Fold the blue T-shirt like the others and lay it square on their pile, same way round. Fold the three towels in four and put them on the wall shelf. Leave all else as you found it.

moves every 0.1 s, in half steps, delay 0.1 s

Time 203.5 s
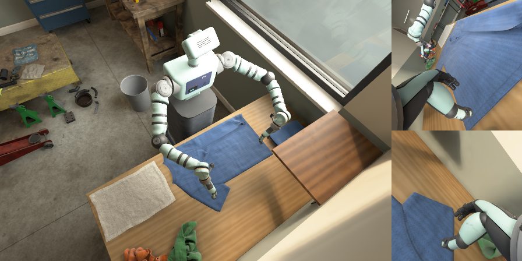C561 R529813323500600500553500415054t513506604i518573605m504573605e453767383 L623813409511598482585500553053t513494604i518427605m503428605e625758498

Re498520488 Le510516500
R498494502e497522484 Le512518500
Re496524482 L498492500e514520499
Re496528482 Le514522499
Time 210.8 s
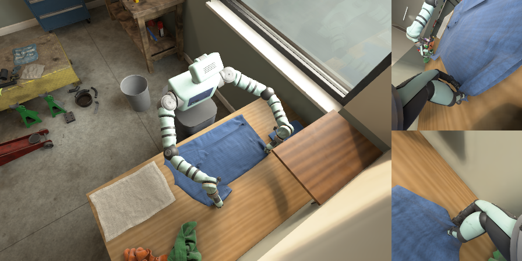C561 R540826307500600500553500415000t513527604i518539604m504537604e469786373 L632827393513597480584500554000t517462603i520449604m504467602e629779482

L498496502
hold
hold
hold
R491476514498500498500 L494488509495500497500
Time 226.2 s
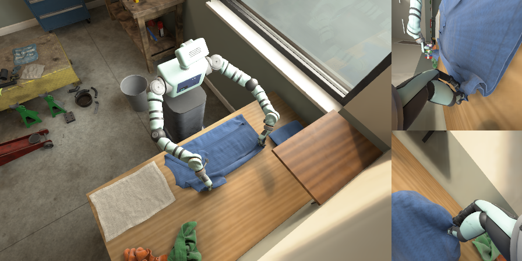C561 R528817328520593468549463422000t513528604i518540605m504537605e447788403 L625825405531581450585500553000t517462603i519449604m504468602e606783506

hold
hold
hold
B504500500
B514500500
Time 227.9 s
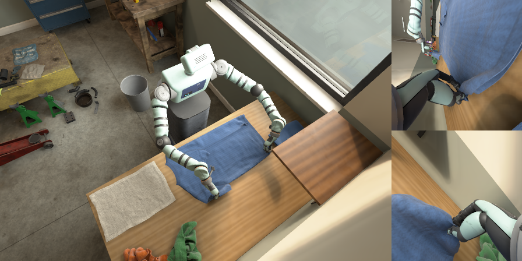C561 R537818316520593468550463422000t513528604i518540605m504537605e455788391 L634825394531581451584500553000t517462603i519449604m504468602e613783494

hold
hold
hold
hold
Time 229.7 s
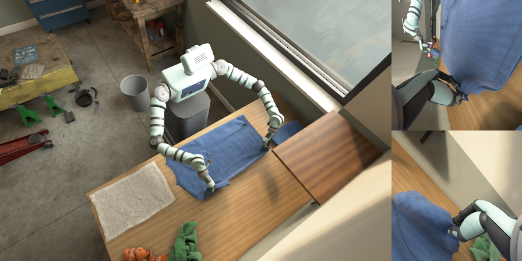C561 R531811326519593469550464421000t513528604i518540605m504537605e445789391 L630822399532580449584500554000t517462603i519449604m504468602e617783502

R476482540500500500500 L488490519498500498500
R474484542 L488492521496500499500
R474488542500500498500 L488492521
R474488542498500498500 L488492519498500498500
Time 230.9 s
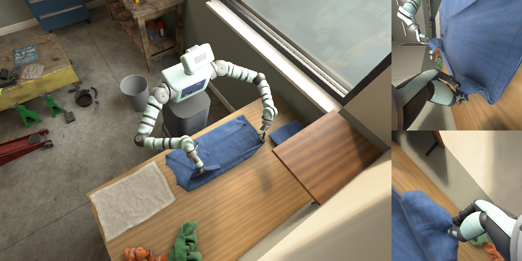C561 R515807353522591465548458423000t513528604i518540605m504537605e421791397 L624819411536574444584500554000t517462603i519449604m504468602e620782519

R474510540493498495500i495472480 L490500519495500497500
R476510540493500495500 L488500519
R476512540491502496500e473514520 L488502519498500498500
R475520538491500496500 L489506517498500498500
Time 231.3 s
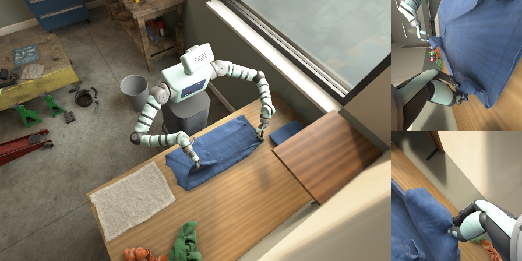C561 R510810361526588460547452426000t513528604i518540605m504537605e413795402 L621820415537572442585500553000t517462603i519449604m504468602e621783524

R477528535491500494500 L491510516
R479530535491500494500 L489510517
R480528533491500494500 L489510517498500498500
R482530530491500494500 L491512516
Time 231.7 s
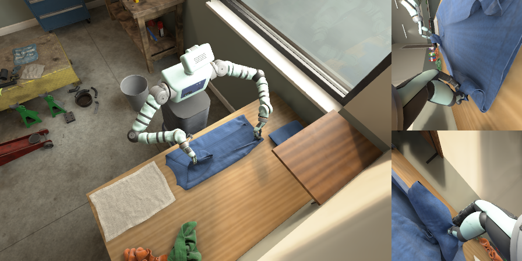C561 R505815369530583453545445430000t513528604i518540605m504537605e407799408 L619822418537572441585500553000t517462603i519449604m504468602e620783527

R483534528491500494500 L493514514
R484538524491500494500e484524532 L492518512
R488538519491500496500e487520527 L494518509
R492524512495500497500 L495510505
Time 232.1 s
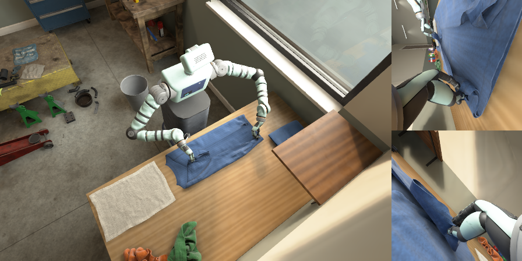C561 R502823375533578447542437434000t513528604i518540605m504537605e402805416 L618826421538571440585500553000t517461603i519449604m504468602e620785530

hold
hold
hold
hold
hold
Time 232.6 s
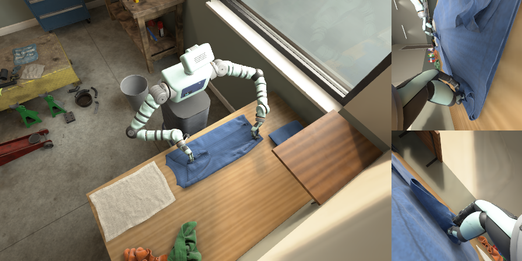C561 R501826376534577446541436435000t513528604i518540605m504537605e401807418 L617828421538571440585500553000t517461603i519449604m504468602e620786531

R498498500 L500498500
hold
L500496502
L500496502
hold
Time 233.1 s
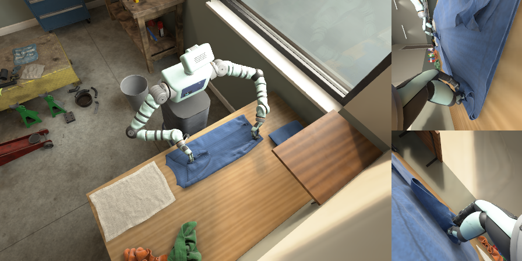C561 R501826376534577446541436435000t513528604i518540605m504537605e401807418 L618828421538571440585500553000t517461603i519449604m504468602e620786530

hold
R500496500t506541475i495472481 Lt503466475m501508494
R500494500t504531484i497483489m500496495 L498496502t500477487i498513495m500498499
R500492500t501507497i500505499m500513500 Lt497505500i498497501m499479504
Rt500488501i500520501m500523501 Lt496526502i499485502m499470504
R500494500t500484501i500523500m501523501 L496496503t496531502i499484501m500467503
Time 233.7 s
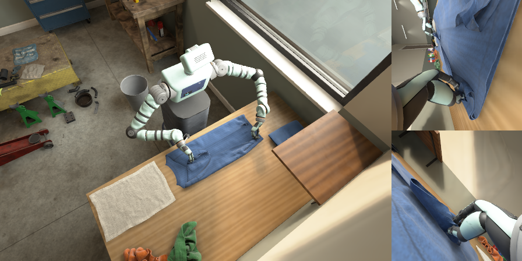C561 R501826376534577446541436435000t513530603i518542605m502539604e401807418 L618828421538571440585500553000t517460602i519447604m504464602e620786530

R500494500t500481501i499522499m502519500 Lt497528501i500486500m500477500
R500492500t500491500i499509500m501509500 Lt499512500i500494500m500490500
Rt500498500m500503500 L498496502t500503500i500499500m500498500
R500494500i500498500 L499496504t500499500
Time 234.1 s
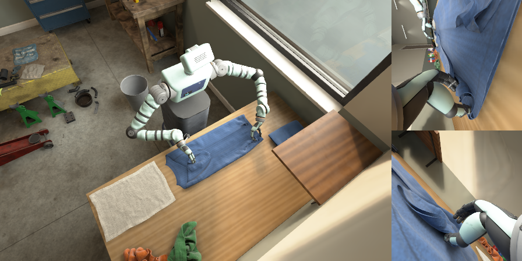C561 R501825375534577446541436435038t513514604i518566605m504564605e402807418 L617828421538571440585500553046t513490604i518432605m503432605e620785531

R500494500i500498500
R498494500 Lt500499500
hold
hold
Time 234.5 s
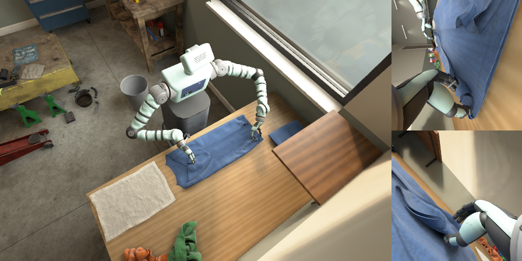C561 R501824375534576446541436435036t513515604i518564605m503564605e402806417 L617828422538571440585500553045t513490604i518432605m503432605e620785531

hold
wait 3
R492494510 L494490509
R488490521502500502500 L489484517502500502500
R484486524 L488482519504500501500
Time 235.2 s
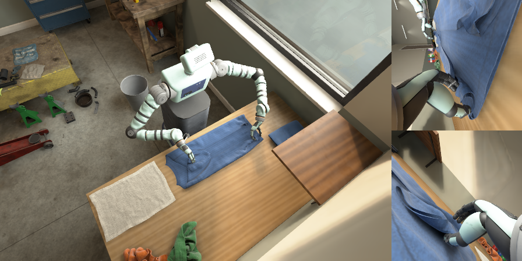C561 R500824376534577446541436435036t513515604i518563605m503564605e401806418 L617827423537571440585500553044t513489605i518432605m503432605e620785532

R484486524502500502500 L489482517504500501500
R484488524 L489482517503500504500
R484486522502500502500e490488500 L489482517503500504500
R490478520505500503500e496494499 L490474519507500505500
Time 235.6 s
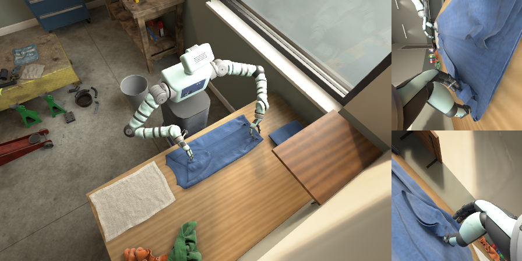C561 R497822382533578447542438434036t513515604i518563605m503564605e398805420 L614824427536573443584500554044t513489605i518432605m503432605e621781535

R495476513505500505500e507544533 L491466516511500506500
R495484507e510554541 L494474509507500505500
Re506524519
R498496500
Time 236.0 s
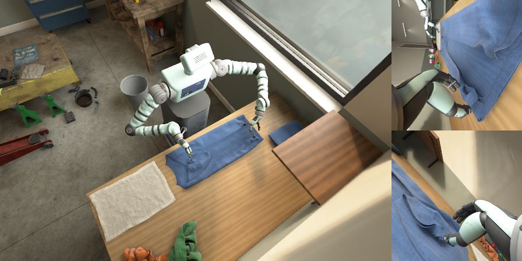C561 R496818384532581450543441432036t513515604i518563605m503564605e398810425 L613819429534578447584500554044t513489605i518432605m503432605e621777536

hold
L498498502
hold
hold
R498488502e512532530 L498486502
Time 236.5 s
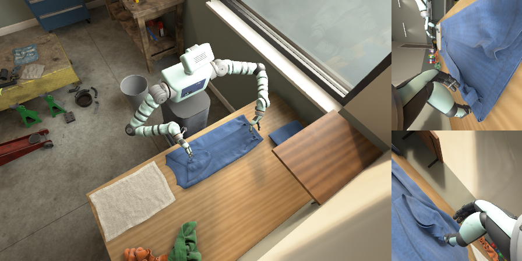C561 R496818384531580450543441432036t513515604i518563605m503564605e398811425 L613819429534578447584500554044t513489605i518432605m503432605e621777536

R498470502500500498500e532558575 L498468502e494492499
R498456502e548552594 L498454502e487486499
R496454503e558532592 L496454503e487478497
R498464502e558520582 L498466502e487482495
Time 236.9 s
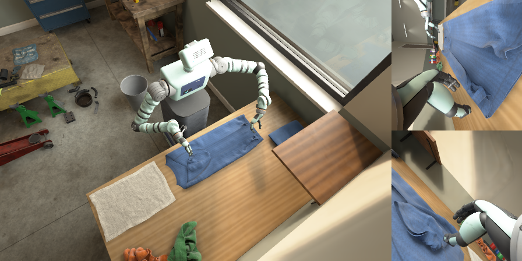C561 R496811384532580450543440432036t513515604i518563605m503564605e404819438 L613811429534577446584500554044t513489605i518432605m503432605e620774536

R500482500e557520568 L500484500e491496494
R500498498e544522546 L500498498e495506495
R500502498e522516518
Re509506502
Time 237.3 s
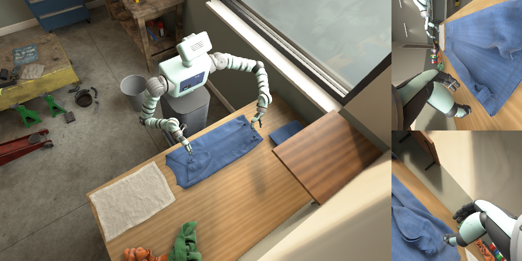C561 R496808384532580450543440432036t513515604i518563605m503564605e416824453 L613809429534578447584500554044t513489605i518432605m503432605e618772536

R498496500500500500500 L498494502500500500500
R496496503 L496494503
B500499504
B500494515
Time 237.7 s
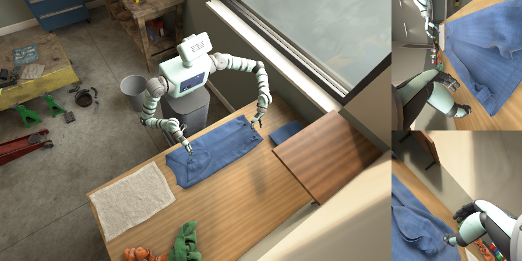C561 R496808384532580450543440432036t513515604i518563605m503564605e416824453 L613809430534578447584500554044t513489605i518432605m503432605e618772536

B500486532
B500479548
B500475558
B501474563
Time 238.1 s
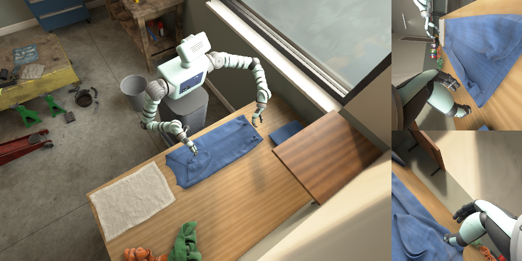C561 R505808382537580454551440438036t513515604i518563605m503564605e417824444 L616809441539578451578500563044t513489605i518432605m503432605e611772545

B501474562
B500477554
B500483541
B500490525
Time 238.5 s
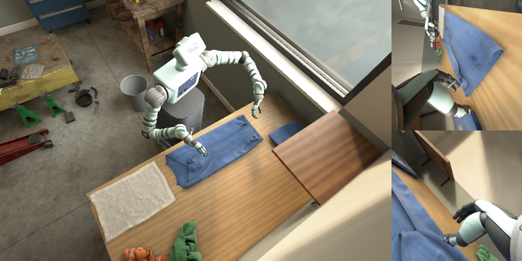C561 R519809382545580461561441447036t513515604i518563605m503564605e423824427 L618809458547578459566500575044t513489605i518432605m503432605e594772561

hold
B500500501
B500500501
B500498504
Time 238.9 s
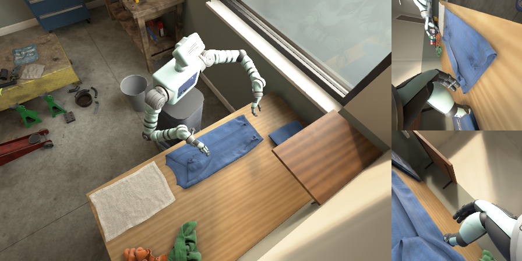C561 R522808382546580462562440449036t513515604i518563605m503564605e424824423 L619809462549578460563500577044t513489605i518432605m503432605e590772565

B500497506
B500497507
B500497508
B500496509
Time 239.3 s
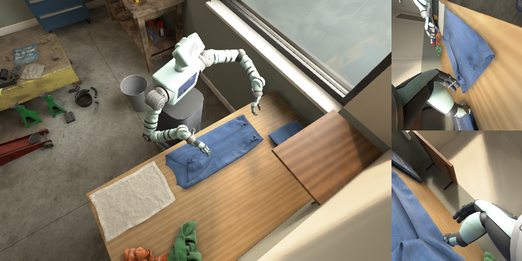C561 R523808382547580463563440450036t513515604i518563605m503564605e425824421 L619809464549578461562500579044t513489605i518432605m503432605e588772566

B500495511
B500495512
B500495513
B500494514
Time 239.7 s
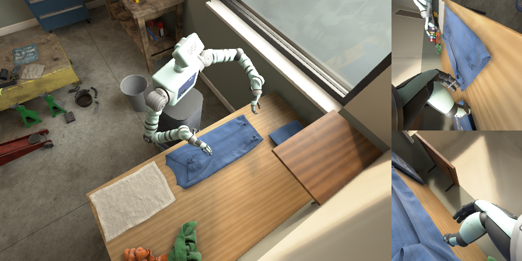C561 R526808383548580465565440453036t513515604i518563605m503564605e426824418 L619809468551578463559500581044t513489605i518432605m503432605e585772568

B500493515
B499493516
B499494516
B500493517
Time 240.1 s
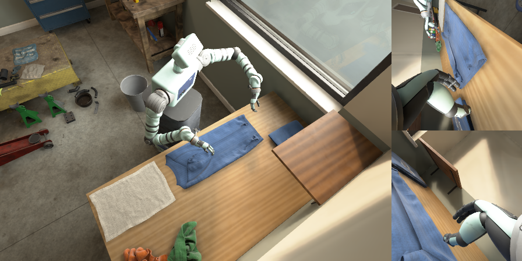C561 R530808383550580467567441456036t513515604i518563605m503564605e428824414 L618809472552578465555500583044t513489605i518432605m503432605e580772571

B500493517
B500493517
B500493517
B500492518
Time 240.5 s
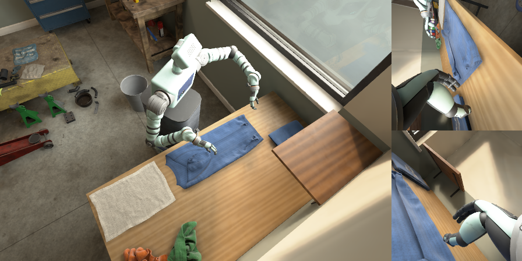C561 R534808384551580470569440459036t513515604i518563605m503564605e431824410 L618809478554578468551500586044t513489605i518432605m503432605e574772575

B500493517
B500493517
B500493516
B500493516
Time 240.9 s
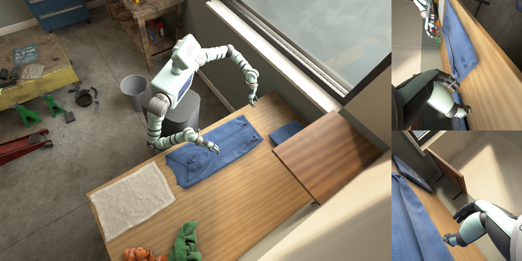C561 R538808385553580473571440463036t513515604i518563605m503564605e434824406 L617809484556578471546500589044t513489605i518432605m503432605e568772578

B500494515
B500494514
B500494513
B499495512
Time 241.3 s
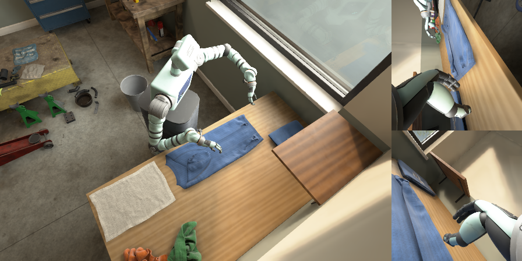C561 R542808387554580475573440466036t513515604i518563605m503564605e437824402 L616809488557578473542500591044t513489605i518432605m503432605e563772580

B499496511
B500496510
B500496509
B500497507
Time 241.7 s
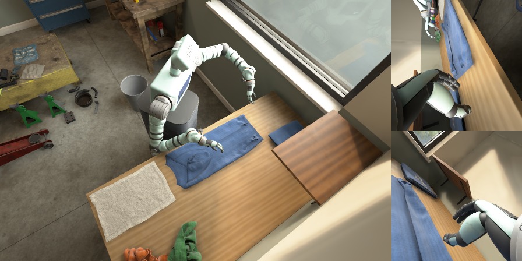C561 R544808388555580477574440469036t513515604i518563605m503564605e439824399 L614809492558578475539500592044t513489605i518432605m503432605e558772582

B500498506
B500498505
hold
hold
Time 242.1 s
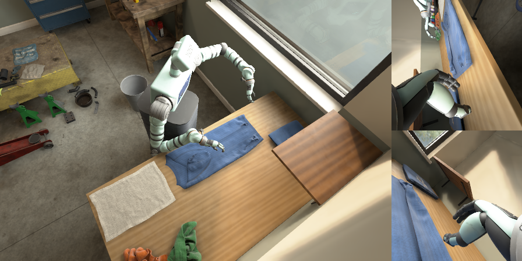C561 R546808388555580478575440470036t513515604i518563605m503564605e440824398 L614809493558578476537500593044t513489605i518432605m503432605e556772583

hold
hold
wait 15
L497498496502502498500
L494500489505508495500
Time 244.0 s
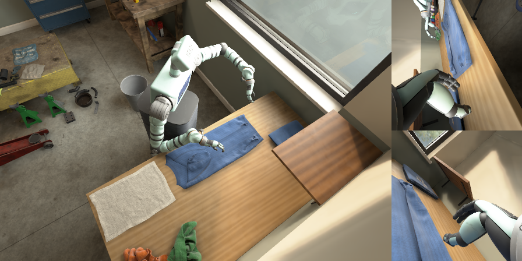C561 R546808388555580478575440470036t513515604i518563605m503564605e440824398 L614809493558578476538500593044t513489605i518432605m503432605e556772583

L489506478510520488500
L484512462514534481500
L479516447521548471500
L472518434527560464500
